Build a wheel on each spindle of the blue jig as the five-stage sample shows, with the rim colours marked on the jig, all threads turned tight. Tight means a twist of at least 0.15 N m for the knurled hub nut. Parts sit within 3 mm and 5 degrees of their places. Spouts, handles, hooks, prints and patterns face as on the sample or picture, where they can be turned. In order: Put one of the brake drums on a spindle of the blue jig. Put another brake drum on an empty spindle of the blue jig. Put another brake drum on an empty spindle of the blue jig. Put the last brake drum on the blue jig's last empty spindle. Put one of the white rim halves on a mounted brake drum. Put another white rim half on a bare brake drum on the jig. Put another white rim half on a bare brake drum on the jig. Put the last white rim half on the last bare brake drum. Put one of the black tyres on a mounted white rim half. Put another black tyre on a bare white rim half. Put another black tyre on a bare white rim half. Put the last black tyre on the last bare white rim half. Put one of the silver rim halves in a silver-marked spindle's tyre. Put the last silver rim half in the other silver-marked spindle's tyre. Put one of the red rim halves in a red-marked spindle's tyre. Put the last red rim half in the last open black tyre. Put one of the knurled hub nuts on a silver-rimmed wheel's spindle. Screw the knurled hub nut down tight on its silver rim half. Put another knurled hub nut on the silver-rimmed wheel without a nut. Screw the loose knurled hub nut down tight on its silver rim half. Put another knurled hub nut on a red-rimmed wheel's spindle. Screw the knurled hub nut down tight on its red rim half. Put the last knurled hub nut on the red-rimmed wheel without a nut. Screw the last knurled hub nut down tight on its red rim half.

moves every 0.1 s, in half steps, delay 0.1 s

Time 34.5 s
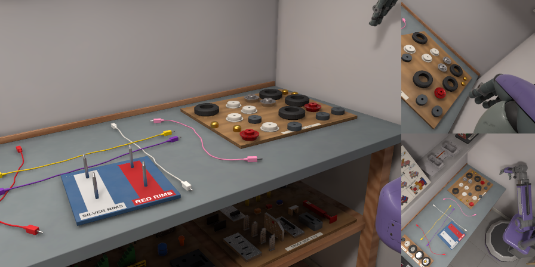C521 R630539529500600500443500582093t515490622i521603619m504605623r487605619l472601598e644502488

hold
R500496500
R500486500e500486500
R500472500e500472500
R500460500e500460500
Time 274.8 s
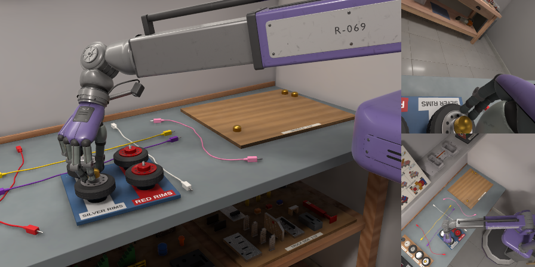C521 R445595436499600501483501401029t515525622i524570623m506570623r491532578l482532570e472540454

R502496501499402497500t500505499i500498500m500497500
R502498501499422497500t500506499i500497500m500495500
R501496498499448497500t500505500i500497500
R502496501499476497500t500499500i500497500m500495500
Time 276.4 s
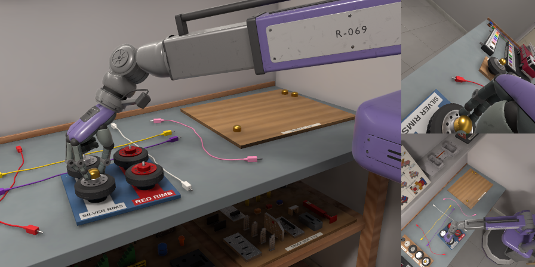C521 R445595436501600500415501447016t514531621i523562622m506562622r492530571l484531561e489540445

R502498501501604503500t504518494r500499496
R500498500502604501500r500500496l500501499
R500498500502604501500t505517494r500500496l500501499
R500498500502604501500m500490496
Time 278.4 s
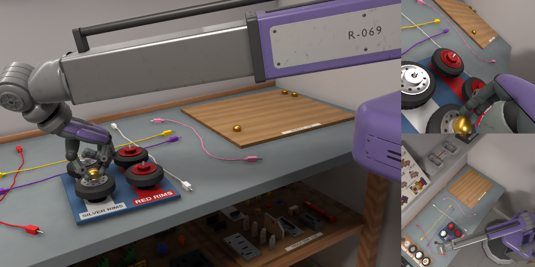C521 R445595436500600500581500559018t506531620i523565623m506562621r492528565l483531556e450541415

Ri500501500m500503500
R503498499500490500500t501499500i500499500m500501500
R503498499500468500500t502499501m500502501r500500503l500499503
R501498498500442500500t504499501i500501500m500503501r500499505l499500508
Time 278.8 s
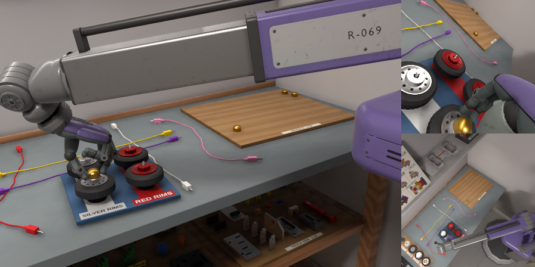C521 R445595436500600500577500563024t508527620i523567623m506566621r492528565l483531556e450541414

R502498501499420502500t505499501i500502500m500503501r500502508l500500506
R502498501499404502500t504499501m500502501r499502507l500502509
R503498499500396500500r499501504
R503498499502404501500t502502501i500499501m500499501r499502505l500502507
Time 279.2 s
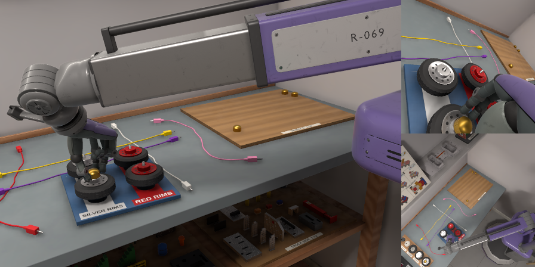C521 R445595436500600499528501596028t514526621i523569623m506569622r492530574l483531566e463540409

R503498499501424503500t501505500i500496500m500496500l500501504
R502496501501448503500t501505500i500495500m500495500
R502496501501474503500t500505500i500493499m500495500
R502498501t500499500m500495500
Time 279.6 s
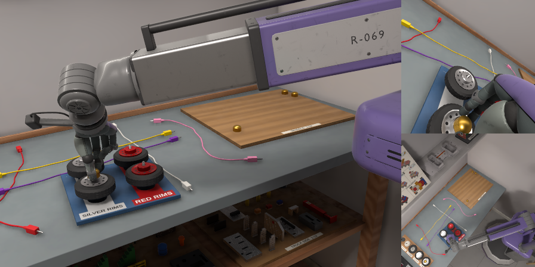C521 R445595436500600500480500598021t515529622i523564623m506565623r491532579l482532570e478540408

Rt500505498i500498499m500499499
R502498501500508500500t502517494i499494498m500494497r501499496l501500498
R503498499500524500500t503527489i498489497m499490495l501499496
R502498501500542500500t503528488i498487497m499488495r500499496
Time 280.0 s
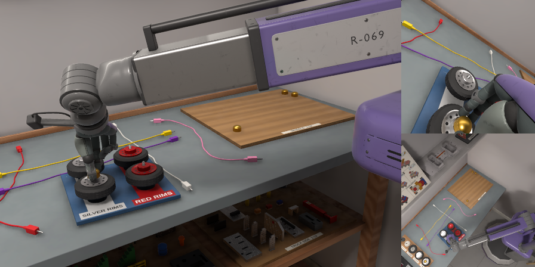C521 R445595436500600500483500599017t515530622i524562622m506563622r491531577l482532569e479540408

R502498501500562500500r500499496l501499496
R503498502498574499500i498487496r500499496l501500496
R503498502498578499500m499487494r500499496l501500496
R503496502498578499500t509526489r500499496l501500496
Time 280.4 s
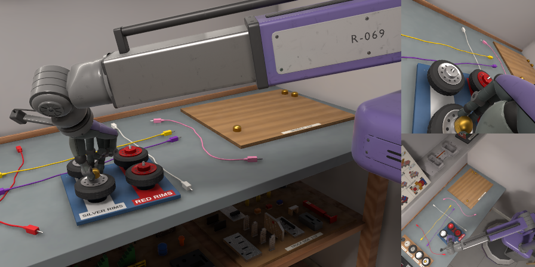C521 R445595436499600500521500598015t511532621i524561622m506563622r492530573l483531564e468540407

R504496500501578498500t512526489r500499496l501500496
R506496499501572498500t509515495i498495499m500492497r500500499l500500499
R506496499498558499500t503501500i499500500m501500500r500501502l500500502
R504496500498542499500t503498501i499500500m501501501
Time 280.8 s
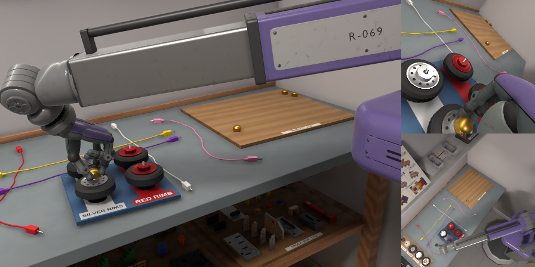C521 R445595436500600501572500570013t505533620i525561622m505562622r492529569l483531560e454541411

Rt503498500i500500499m500502500l500500502
R500498500t504498500m500502500
Ri500500499m500502500
Rt502496500i500503500m500505500
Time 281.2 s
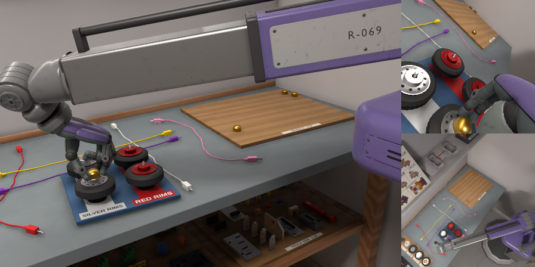C521 R445595436500600500580500560019t507530621i525562622m506565622r492530572l483531562e450541415

Rt505491501i500510501m500508501r500500502l500500504
Rt506493501i499511501m500506500r500500504l500500505
Rt505497501i499506501r500501504
R503490502r499501503l500500504
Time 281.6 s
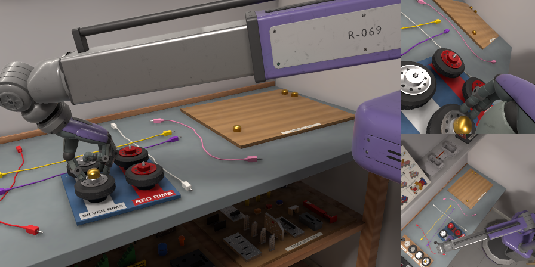C521 R445595436500600500580500560035t513522622i524572623m506572623r492530575l483531566e450541415

R503472502r499501502
R513456513500496500500t501500500l500501502
R530444532500486500500t501500500
R549452554500476500500l500501501
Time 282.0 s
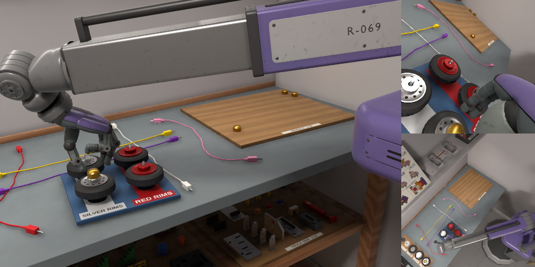C521 R446589438500600500579500561034t514523622i524572623m506572623r491531578l483531568e451536415

R565472570500470500500l500501502
R573494580500466500500
R575506584502462501500l500501502
R575510581502462501500
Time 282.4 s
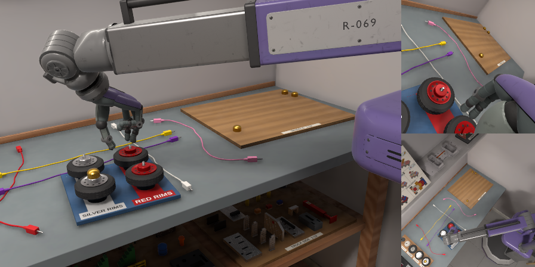C521 R460584453500600499563500578034t515523622i524572623m506572623r491532578l482532569e467531424

R573510580502464501500
R574508583500464500500
R575508584500464500500l500500501
R575510584502462501500
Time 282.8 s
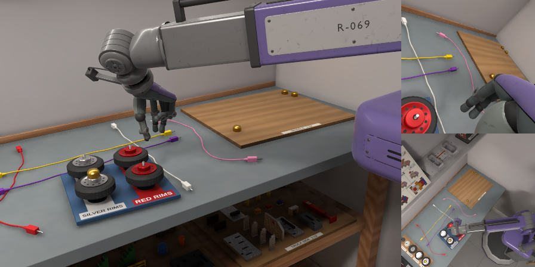C521 R475586470500600499540501591034t515523622i524572623m506572623r491532579l482532570e488532435

R575510584502462501500
R574510583502464501500
R575510584502464501500
R577510585502462501500
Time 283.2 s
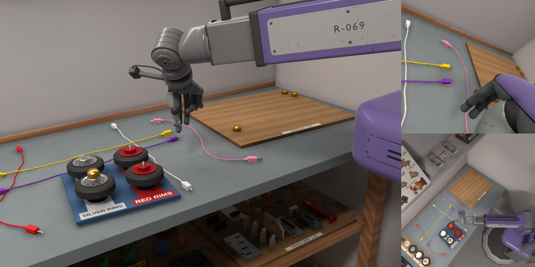C521 R490589487500600499515501599034t515523622i524572623m506572623r491532579l482532570e509534447

R575510584502462501500
R575510584502464501500
R574510583502464501500
R574510583502464501500
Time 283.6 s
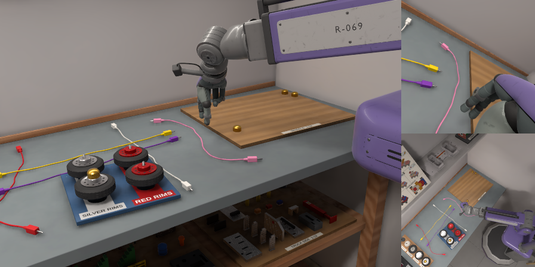C521 R505591504500600499488501599034t515523622i524572623m506572623r491532579l482532570e530535460

R574512585502464501500
R570518581502466501500
R565526573502468501500
R553528556503474499500
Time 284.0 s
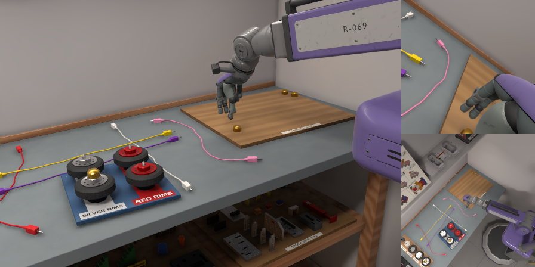C521 R520595521500600499463500593034t515523622i524572623m506572623r491532579l482532570e547538476

R535528535501484498500
R517524518500492500500
R507512507500498500500
R502502501
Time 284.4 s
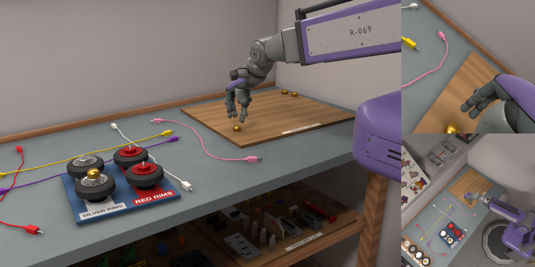C521 R526600527500600499453500588034t515523622i524572623m506572623r491532579l482532570e556543485

hold
R501498498
hold
hold
R501498498
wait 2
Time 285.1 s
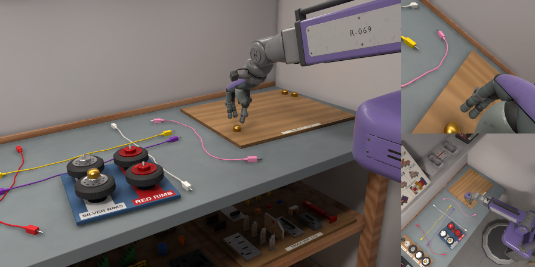C521 R526600527500600500453500588034t515523622i524572623m506572623r491532579l482532570e556543485

R500498500
hold
R500500500
R503508499
R503518499
R502526501
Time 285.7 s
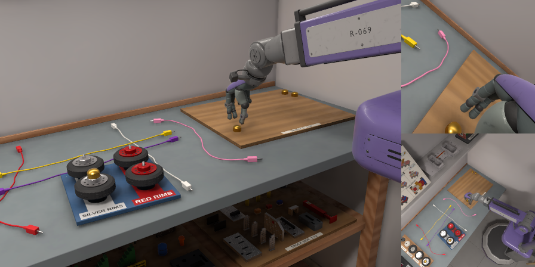C521 R526601527500600500453500588034t515523622i524572623m506572623r491532579l482532570e556544485

R500530500t500501500i500496500
R500526500t500505500i500492500m500496500
R501518498i500492500m500493500
R503510499t500505500i500494499m500496500
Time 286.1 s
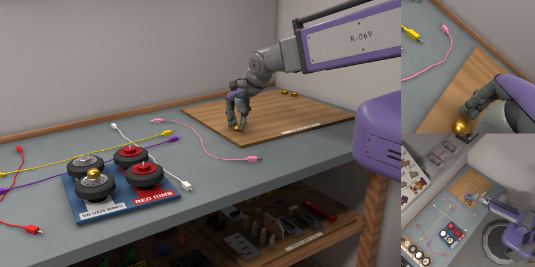C521 R526607527500600500453500588028t515525622i524567623m506570623r491532579l482532570e555549485

Rt500504500m501496500
Rt500504500i500499500m501496500
Rt500505500
Rt501515495i499494499m499494498r500499498l501500499
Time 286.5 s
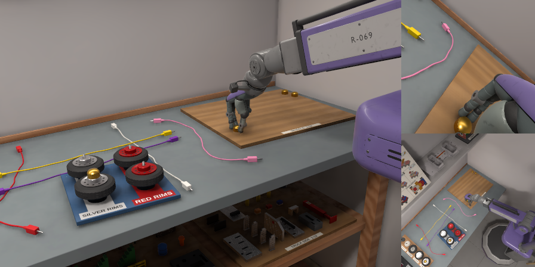C521 R526608527500600500453500588021t515528622i524563623m507564623r491532579l482532570e555550485

Rt503530487i498486496m499488494r501499496l501499497
R500498500t504532485i497484495m499485493l502499496
R500482500t502523490i498488496m499489495r500499496l502499496
R498462496502498501500t501515494i499493498m500492496r500499496l502500496
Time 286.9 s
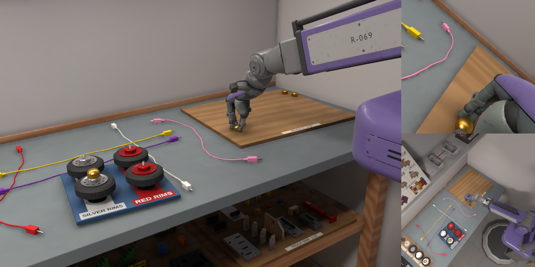C521 R526608527500600500453500588015t516532621i523561622m506563622r492531575l483531566e555550485

R482440484500492500500t500512496i499494499m500493498r500499496l501499496
R462430470500484500500m500493497r500499496l501499496
R441440454500474500500t501514495i498493498m500492497r500499496l500500497
R423460441500468500500i499493498r500499496l500500498
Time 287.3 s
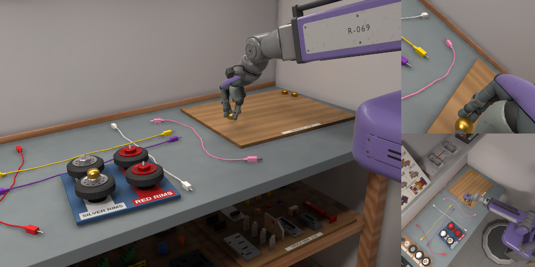C521 R520596523500600500446500584016t515531621i523561623m506564622r492529571l484530561e553541483

R413478435500464500500t501514495i499494498r500499496l500500498
R411488431499462502500t501516494i499492498m499491496r500499496l500501498
R411492431499462502500t502518493i498491498m499490496r500500496
R410494433499462502500t502520492i498490497m499489495r500500496l500501499
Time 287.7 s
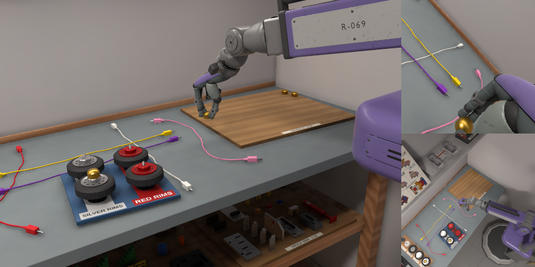C521 R502591510501600501427500568016t515531621i524561622m506564622r492528567l483530558e543536476

R408494432499462502500t502521492i498489497m500488495
R411494431499462502500t502519493i499490497m500489496r500500497
R411494431499462502500t502520493
R410494433499462502500
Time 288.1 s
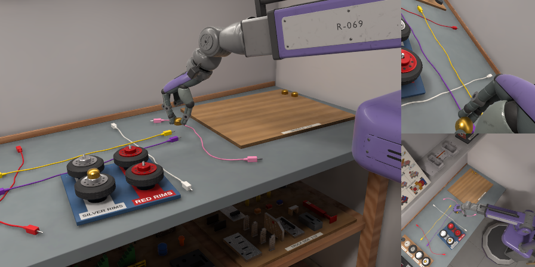C521 R483590495501600501411500546015t515531621i524560622m506563622r492528564l483531557e530535471

R410494433499462502500t502519493i498492498
R411492434499462502500t501517494m499490496
R411492431499462502500t501516494
R413494432497462501500t501515495i499493498m500491496
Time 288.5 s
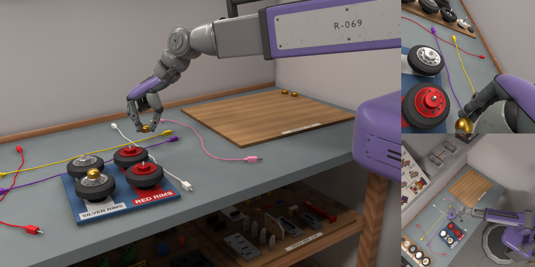C521 R464589482501600501402500520016t515531622i523561623m506563622r492528564l483531556e514535466

R411494434497462501500t501513496m500492497
R411494434499464502500t501512496i499494498m500493497
R415496436499466502500t501513496i499494499
R423498441499468502500t501515495m500492497
